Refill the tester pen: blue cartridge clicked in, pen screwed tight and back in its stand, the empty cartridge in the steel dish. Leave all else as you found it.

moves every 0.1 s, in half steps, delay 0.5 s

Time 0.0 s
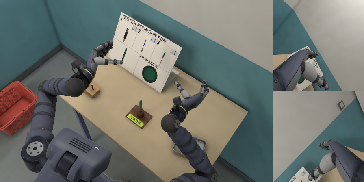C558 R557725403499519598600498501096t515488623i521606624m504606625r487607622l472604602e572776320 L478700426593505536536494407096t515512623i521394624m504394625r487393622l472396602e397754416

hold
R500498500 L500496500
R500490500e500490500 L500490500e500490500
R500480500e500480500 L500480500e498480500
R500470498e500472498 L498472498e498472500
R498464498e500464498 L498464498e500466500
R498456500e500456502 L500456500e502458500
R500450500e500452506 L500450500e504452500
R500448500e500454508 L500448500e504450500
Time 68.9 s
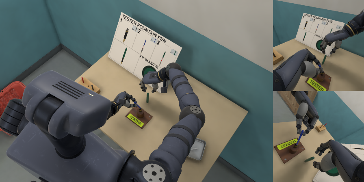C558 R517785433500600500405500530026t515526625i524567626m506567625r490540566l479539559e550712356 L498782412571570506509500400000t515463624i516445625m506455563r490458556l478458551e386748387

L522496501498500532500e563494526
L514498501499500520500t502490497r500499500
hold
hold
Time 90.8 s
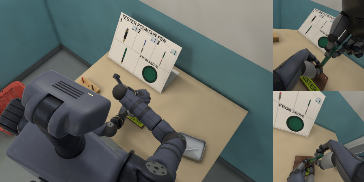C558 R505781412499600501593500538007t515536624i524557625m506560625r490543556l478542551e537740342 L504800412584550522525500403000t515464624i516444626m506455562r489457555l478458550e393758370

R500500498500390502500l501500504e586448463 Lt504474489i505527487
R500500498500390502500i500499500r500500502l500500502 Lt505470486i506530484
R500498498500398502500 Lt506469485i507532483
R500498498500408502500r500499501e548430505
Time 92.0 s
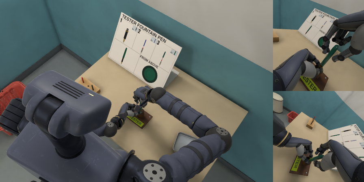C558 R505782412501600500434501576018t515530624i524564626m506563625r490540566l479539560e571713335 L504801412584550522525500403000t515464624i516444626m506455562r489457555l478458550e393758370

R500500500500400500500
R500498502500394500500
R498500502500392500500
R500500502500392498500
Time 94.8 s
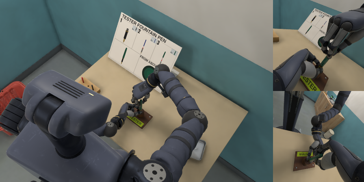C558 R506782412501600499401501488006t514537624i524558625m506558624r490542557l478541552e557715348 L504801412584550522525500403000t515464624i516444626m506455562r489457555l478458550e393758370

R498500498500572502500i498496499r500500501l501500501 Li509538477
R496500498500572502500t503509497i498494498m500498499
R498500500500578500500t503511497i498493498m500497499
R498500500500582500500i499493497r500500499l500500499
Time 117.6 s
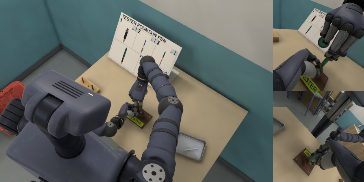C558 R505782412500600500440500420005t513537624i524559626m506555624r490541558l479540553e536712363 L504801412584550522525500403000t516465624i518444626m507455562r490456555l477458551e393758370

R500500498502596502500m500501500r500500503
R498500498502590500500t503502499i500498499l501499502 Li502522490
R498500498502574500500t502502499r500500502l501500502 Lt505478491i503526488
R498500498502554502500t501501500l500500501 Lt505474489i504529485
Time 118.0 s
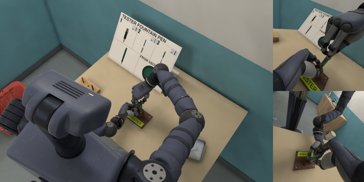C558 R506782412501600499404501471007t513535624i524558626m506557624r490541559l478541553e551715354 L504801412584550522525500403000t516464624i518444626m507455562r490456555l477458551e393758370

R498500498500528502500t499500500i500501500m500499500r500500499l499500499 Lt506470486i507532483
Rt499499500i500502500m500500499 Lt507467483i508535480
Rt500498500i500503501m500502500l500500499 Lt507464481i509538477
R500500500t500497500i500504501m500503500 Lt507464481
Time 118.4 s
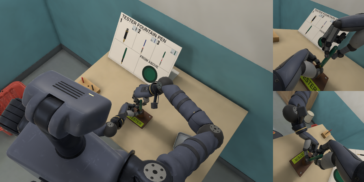C558 R506782412501600500408501539008t514535625i524557625m506559625r490541562l479539556e565717340 L504801412584550522525500403000t516464624i517444626m507455563r490456555l477458551e393758370

Rt500495500i500507500m500505500 Li509538476
Rt501496500i500505500m500505500r500500502l500500502
Rm500502500
Rt501500500l501499502
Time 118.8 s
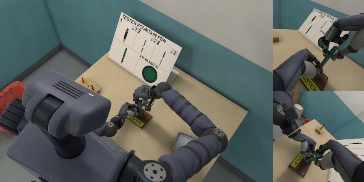C558 R505782412500600500417500555011t513533625i524558625m506559625r491541562l478539556e568717336 L504801412584550522525500403000t516464624i516444626m507455563r490456555l477458551e393758370

Rr499500502l501500502
Ri500499499
Rr500500502
Rr500499501
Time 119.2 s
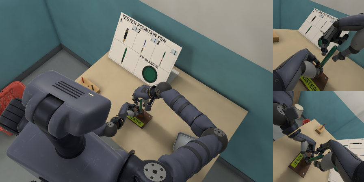C558 R505782412500600500416500555021t514529625i524564626m506565625r491541563l478539557e568717336 L504801412584550522525500403000t516464624i516444626m507455563r490456555l477458551e393758370

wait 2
R502498502
Rt500506499i500497500m500496500
Ri500496500
R500500500t500506499m500495500
Rt500504500i500496500m500495500
Ri500496500m500495500 Lt506464481i509539476
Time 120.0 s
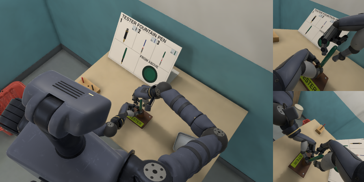C558 R505782412500600500416500555020t515529625i524564625m506564625r490540566l479539559e568717336 L504801412584550522525500403000t516464624i516444626m507455563r490456555l477458551e393758370

Rt500498500i500496500m501500500
Ri500495500m500501500
Rt501506498i499499499m500497498
Rt502517495i498496498m499492497r500501498l500500498
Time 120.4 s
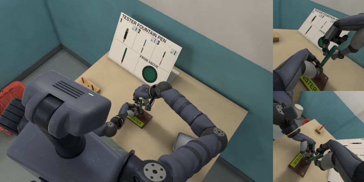C558 R506782412500600500416500555010t515535624i524560625m506559625r490540566l479539559e568717336 L504801412584550522525500403000t516464624i516444626m507455563r490456555l477458551e393758370

Rr500500497
R500500498500504500500t501516495i499494498m499492497l501500497
R500500498500522500500t501515495i499492497r500500497
R500500498500544500500m500491496r500500497l501501498
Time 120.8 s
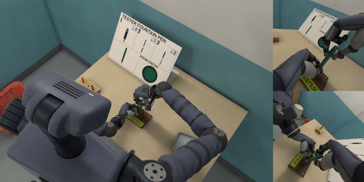C558 R506782412500600500416500555009t515533624i524556625m506558625r490540566l479539559e568717336 L504801412584550522525500403000t516464624i516444626m507455563r490456555l477458551e393758370

R500500498500560500500l500500498 Lt505468484i508536479
R498500498500570500500i498494498r500500497l500500498e497532476 Lt505465482i509539476
R498500498500576500500t503517494m499490495l500500498
R498500500500588498500t504519493i498494498m499489495r500501497l500501498
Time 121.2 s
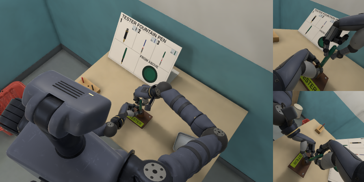C558 R506782412500600500420500561005t515537624i524557625m505558625r490540563l479539556e569717335 L504801412584550522525500403000t516463624i516444626m507455563r490456555l477458551e393758370

R498500502500598498500t506522491i498492497m499487494l500501498
R498498502502604500500r500501498l500501498
R498498500500608498500t509522492r500501499
R498498500500610498500t511521492m500486493r500501499l500501499e410546539
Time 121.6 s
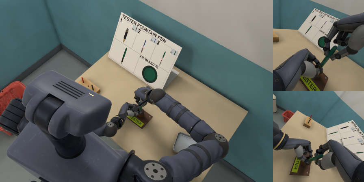C558 R506782412500600499453500588005t513537624i524555624m506558625r490540560l479540554e569720332 L504801412584550522525500403000t515463624i516444626m507455563r490456555l477458551e393758370

R498500500500606498500
R498500500498586498500
R496500500498562498500m500485492r499501499
R498498500498534498500t512521492
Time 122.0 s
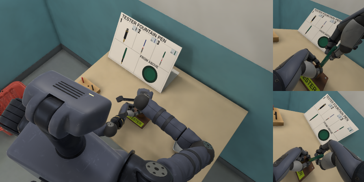C558 R505782412499600500524500597003t509538623i523554624m505558626r490541557l478541552e560733330 L504800412584550522525500403000t514463624i516444626m507455563r490456555l477458551e393758370

R500498498
Rt514521491i499496498m499483491r500501500
hold
Rt511516494i499497498m498487493 Lt507474488i506532483
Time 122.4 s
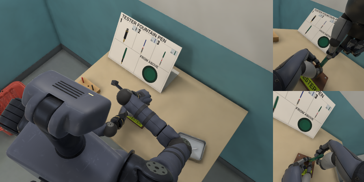C558 R505782412499600501581500559002t509538623i523553624m506559626r490542556l478542551e541742337 L504800412584550521525500403000t513462623i516443626m507455563r490456555l477458551e393758370

Rt503506499i499499500m497494498 Lt503491497i502512496
Rt499500500i499501500m498500500r500499500 Lt500501500i500499500
Rt500498500i500502500m500502500 Lt499502500i499498500
Rt501497500i500504500m500503500 Lt499503500i499497500
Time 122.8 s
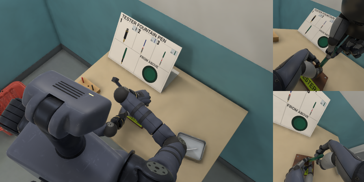C558 R505782412500600500586500551003t509538623i524552624m509560626r490543556l478542551e537743339 L504800412584550521525500403000t513462623i516443626m507455563r490456555l477458551e393758370

Rt501496500i500505500m500503499 Lt500503500i499496500
Rt503493501i501510501m499505499r500499502l501498502 Lt501507500i499493499m500502503r500502504l500501501
Rt504494501i500510502m499503499r500499506l500499503 Lt502506500i500495499m500502505r501504505l501503504
Rt505496501i500506502m499501500r500500505l501498506 Lt502503500i500497499m499501508r500502505l501502506
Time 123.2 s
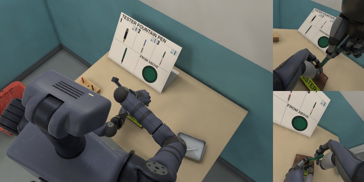C558 R505782412500600500586500551005t508537623i523553624m507562627r490542556l478542551e537743339 L504801412584550522525500403001t513464624i516442627m507455563r490456555l477458551e393758370

Ri499502501m500499500r500499503l500499504 Lt501500501l501501503
R500500500500496500500t502499500r500500502 Li500501500m500500504r500499504l501500502
R500500500500478500500m500499500r500500502l500500502e526492494 Lm500500502l500500502
R500500500500454500500r500501503 Lm500500502r500499503
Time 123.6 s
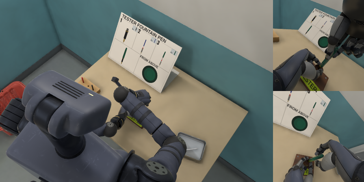C558 R505782412500600500586500551017t510531624i524561624m507566626r490541557l478541552e537743339 L504801412584550522525500403008t513470624i515437626m507456565r490458557l477458551e393758370

R502500500500426502500r500500502 Lm500500502r500500502l500500502
R502500498500404502500r500500502l501500502e588468463 Lm500499502
R502500496500394500500 Ll501500501
R500500498500394502500r500499501 Lr500501501l501500501
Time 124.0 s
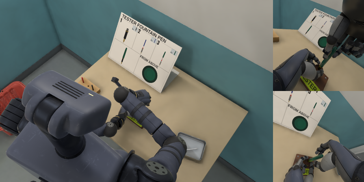C558 R505782412500600500582500557022t514529624i523565626m506566625r490541563l478539557e539742338 L504801412584550522525500403010t515471625i515435626m506457572r490459563l478460556e393758370

R500498500500396502500r500499501e573438482
R500498500500398502500 Ll500501501
R502498500500408502500e547422515
R502498500500422502500
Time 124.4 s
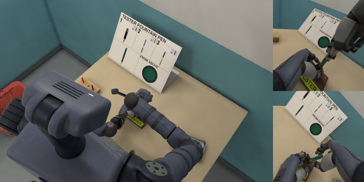C558 R505782412501600500529500596022t514528624i523565626m506566626r490541565l479539559e556736332 L504801412584550522525500403010t515471625i516436626m506457574r490459565l478460558e393758370

R504498502500430502500
R502500502500436502500
R500498502500446502500
R498498500500466502500
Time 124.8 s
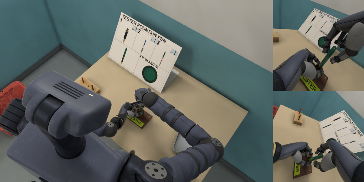C558 R505783411501600499456501590022t514528624i523565626m506566626r490540566l479539560e569721331 L504801412584550522525500403010t515471625i516436626m506456574r490460566l479461560e393758370

hold
R500500500
Rt501503500i500495500m500496500
Rt501505500i500494500m500495500
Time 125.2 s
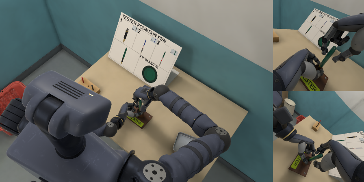C558 R505782412501600500420501560022t514528624i523565626m506566626r490540566l479539560e570714336 L504801412584550522525500403010t515471625i516436626m506456574r490460566l478461560e393758370

Ri500494500m500494500
Rt500504500i500493500m500494500
Rt500504500i500494500m500494500
Rt500504500i500493499m500494499
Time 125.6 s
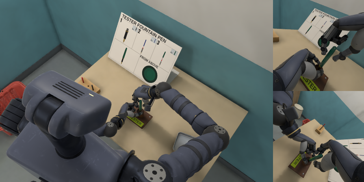C558 R505782412500600500417500555022t514529624i523565626m506565626r490540566l479539560e569714337 L504801412584550522525500403010t515471625i516436626m506456574r490460566l478461560e393758370

Rt500504499i500497499m500498499
Rt501513495i499494497m500495497r500500498l500500498
Rt502522491i498491496m499491495r500500497
Rt503524490i497489495m499489494l501500497
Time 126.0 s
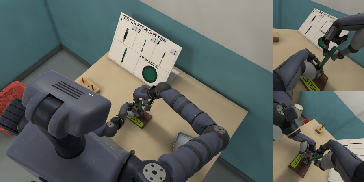C558 R505782412500600500417500555009t515533625i524557626m506558626r490540566l479539560e569714337 L504801412584550522525500403010t515471625i516436626m506456574r490460566l478461560e393758370

Ri497488495m499488494r500500497
Rr500500497l501500498
Rl500500498
Rt502522491r500500497l500500498
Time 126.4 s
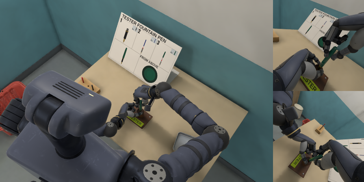C558 R505782412500600500417500555006t515535624i524555625m506557625r490540565l479539559e569714337 L504801412584550522525500403010t515471625i516436626m506456574r490460566l478461560e393758370

hold
Rr500501497l500501498 Lt500496500i500504500
Lt500494500i500505500
Lt500494500i500506500
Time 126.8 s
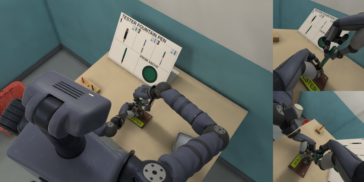C558 R505782412500600500417500555004t516536624i524554625m506556625r490540561l479540555e569714337 L504801412584550522525500403010t515471625i516436626m506456574r490460566l478461560e393758370

Rr500501498l500501498 Lt500494500i500506500
Lt500496500i501506500
Lt501494498i501506498
Rr499501499l500501499 Lt503479492i504520491m500500498r500500498l501499498
Lt505466483i507532482m500500497r500500497
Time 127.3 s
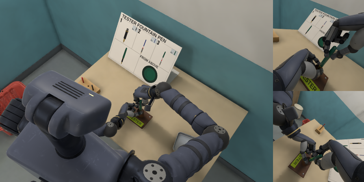C558 R505782412500600500417500555004t516536624i524554625m506556625r490541558l479541553e569714337 L504801412584550522525500403003t515466625i516440626m506456574r490460566l478461560e393758370

Lt505462479i507536478m500500497l501500497
Li506536478m500500497r500500497l501500497
Lt505463480m500500497r500500497
Lm500500497r500500497l500500498
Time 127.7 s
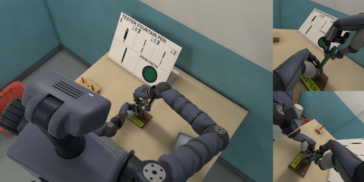C558 R505782412500600500417500555004t516536624i524554625m506556625r490542556l478542551e569714337 L504801412584550522525500403000t515464625i517443626m506456574r490460565l479461559e393758370

Lt505469485i506531483m500500497r500500497l500500498
R500500500500502500500 Lt503477490i504524489m500500497l500500498
R500500500500520500500 Lt503483494i503518493m500500497r500499497l500499498
R500502498500540500500 Lm500500497l500499498
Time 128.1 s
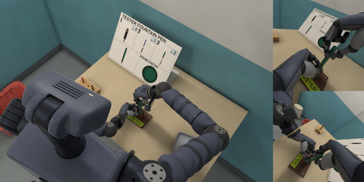C558 R505782412500600500417500555004t516536624i524554625m506556625r490542556l478542551e569714337 L504801412584550522525500403000t515463624i516443625m506456570r490460562l479461556e393758370

R500502496500556500500 Lm500500497l500499498
R498500498500566500500e497532476 Lr499499499
R498500500500574500500 Lt504481493i503520492m500499498l500499499
R498500500500586500500
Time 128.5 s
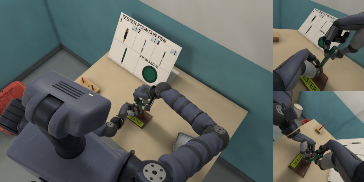C558 R505782412500600500420500560004t516536624i524554625m506556625r490542556l478542551e570714336 L504801412584550522525500403000t515463624i517443626m506456566r491460559l479460553e393758370

R498500502500596500500 Lt504481493i502522490r500499499
R498502502500602500500i497491496m499486493r500501500e441564511 Lt503478491i500526487
R500502502500602498500 Lt503475489i501530484r500498499
R500500502498602498500t509521492i498493497m500484492 Lt507477490i505527487
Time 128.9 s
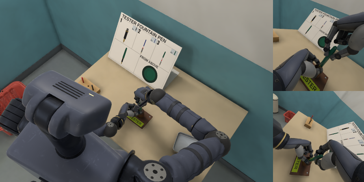C558 R505782412500600500450500587004t514536624i524553625m506557625r490542556l478542551e570717333 L504801412584550522525500403000t514463624i517442626m507456563r490459557l479459551e393758370

R498500502498598500500e416538539 Lt507482493i504521491
R498500500498580498500t512521492i499495498m500483491 Lt507478491i504525488
R498500498498558498500 Lt508474489i506528486
R498500498498530500500t514522491i499497499 Lt508471486i506531483
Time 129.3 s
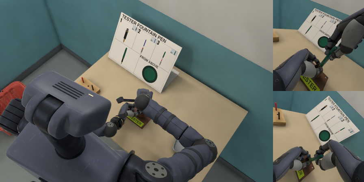C558 R505782412499600500520500598002t510537623i523551624m505558626r490542556l478542551e562730331 L504800412584550522525500403000t513462624i516443626m507455562r490458556l478458551e393758370

R498500500498510500500 Lt509468484i506535480
R500500500t514522491m498481490 Lt510465481i508537477
hold
Rt506515495i499498499m498486493 Lt507475489i505528486
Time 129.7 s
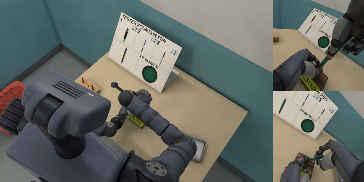C558 R505782412500600501575500566002t508537623i523549623m508560626r490543556l478542551e546739337 L504800412584550521525500403000t513462624i517443626m507455562r490457556l478458551e393758370

Rt499504499i500501500m499496499 Lt502492498i501509497
Rt492496501i500501500m499503501 Lt500501500i500499500
Rt493495500i500502500m500504501 Lt500502500i500497500
Rt494495500i500504500m500504500 Lt501502500i500496500
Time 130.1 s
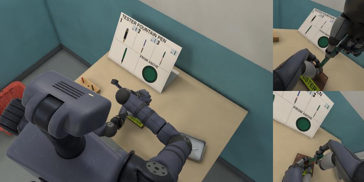C558 R505782412500600500580500560002t514537623i523549624m508560626r490543556l478542551e541740339 L504800411584550521525500403000t513461623i516443626m507455562r490457556l478458551e393758370

Rt496494500i501506500m500504499 Lt501503500i500495500m500500501
Rt499489501i501515501m500507499r500499502l500499501 Lt502509500i499492500m500500502r500501502l501502503
Rt501492501i501517501m499505499r500498506l500498503 Lt502510500m500501507r500502506l500502505
Rt501495501i500511502r500499505l501498506 Lt502506500m500501505r500502504l500501504
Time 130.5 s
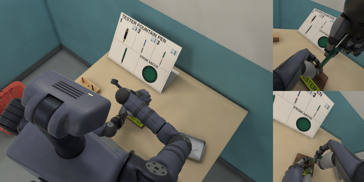C558 R505782412500600500580500560002t518538623i523550624m507561627r490543556l478542551e541740339 L504800412584550522525500403001t512464624i516442626m507455562r490457556l478458551e393758370

Rm499500500r500499503l501499504 Lm500501507r500502506l500500502
R500496500i500499501m500499500r500498503l501498503 L496498498t500499500m500499504r500501505l501500502
R500482500i500499500r500498503l501499503 L480488495
R500466500r500499503 L460476492m500500502l500500502
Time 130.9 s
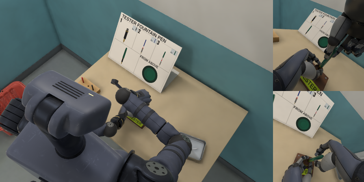C558 R505782412500600500580500560020t514529624i523560624m507567626r490542557l478542551e541740339 L504801412584550522525500403011t514470624i516435626m507455564r490457557l479460552e393758370

R500450500l500500502 L437458488m500501503r500500501l500500502
R504436494504500502500r500501502e518482509 L421446487r500500501e415468509
R523428475516500509500l500500501e547488477 L416438491e413460513
R545430453523500517500e572498438 L424440494l501500501e419458511
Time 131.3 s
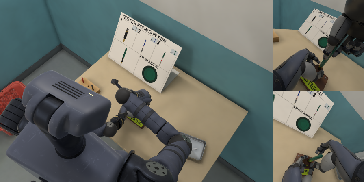C558 R505781412500600500580500560026t514526624i523567626m506568625r490539563l479539557e542740339 L502800411584550522525500403015t515474624i515432626m507455572r490460565l479460557e391758370

R564444434525500519500e583502411 L442450493
R568458430523500517500e580498396 L460464494
R557470443519500515500e563492408 L478482497
R538478462513500511500
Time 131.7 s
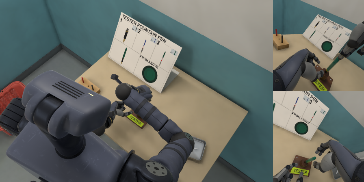C558 R507768410497600505580500560026t514526624i523567626m506567625r490540566l479539559e547737339 L486789409584550522525500403015t515474624i515432626m507457574r490460566l478460559e374751371

R517488483
hold
R500500500
hold
